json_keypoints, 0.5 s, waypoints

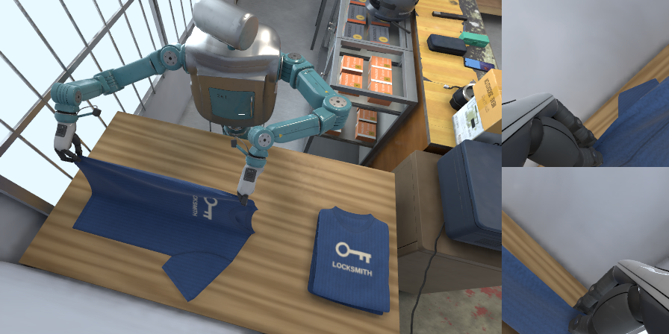R 541 -507 221, 16 -2 -99, 98 -15 17, 0, tips 15 35 125, 22 51 126, 5 51 126. L 632 103 221, 17 -3 -99, -97 14 -17, 1, tips 16 -35 125, 22 -51 126, 7 -51 126. Base. Camera 970 125 1045, -49 -1 -87, -9 99 4
{"right": {"points": [521.7, -504.3, 339.0, 531.4, -505.8, 219.0, 551.3, -508.8, 222.4], "thumb": [15.3, 35.2, 125.4], "index": [21.7, 50.6, 125.8], "middle": [4.8, 50.7, 126.2]}, "left": {"points": [611.7, 106.3, 339.4, 621.8, 104.6, 219.4, 642.1, 101.6, 223.0], "thumb": [16.3, -35.3, 125.4], "index": [21.8, -50.8, 125.8], "middle": [6.9, -51.5, 126.0]}, "base": [0.0, 0.0, 0.000]}

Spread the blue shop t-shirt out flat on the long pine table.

{"right": {"points": [569.2, -512.8, 399.9, 587.8, -515.6, 281.0, 607.0, -518.5, 285.7], "thumb": [21.1, 79.0, 101.7], "index": [17.3, 22.1, 109.9], "middle": [5.0, 35.5, 117.0]}, "left": {"points": [660.3, 100.4, 400.2, 678.6, 97.4, 281.2, 697.8, 94.6, 285.9], "thumb": [21.1, -78.2, 102.6], "index": [18.0, -22.6, 110.7], "middle": [4.7, -37.0, 117.8]}}
